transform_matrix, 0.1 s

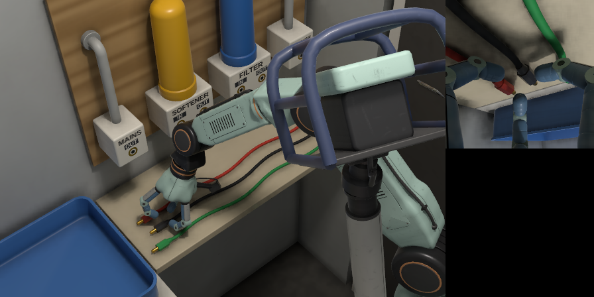R 485 283 24, 11 36 -93, -52 81 26, 37, tips 0 -27 132, 23 13 133, -23 13 133. Camera -422 738 1276, 57 -40 -72, -62 -78 -6
matrix: -0.844 -0.525 0.111 0.485 -0.457 0.812 0.363 0.283 -0.280 0.256 -0.925 0.024; gripper: 0.037; thumb: 0.000 -0.027 0.132; index: 0.023 0.013 0.133; middle: -0.023 0.013 0.133

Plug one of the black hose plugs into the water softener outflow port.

matrix: -0.838 -0.534 0.115 0.487 -0.465 0.808 0.361 0.286 -0.286 0.249 -0.925 0.010; gripper: 0.027; thumb: 0.000 -0.023 0.132; index: 0.018 0.010 0.133; middle: -0.018 0.010 0.133
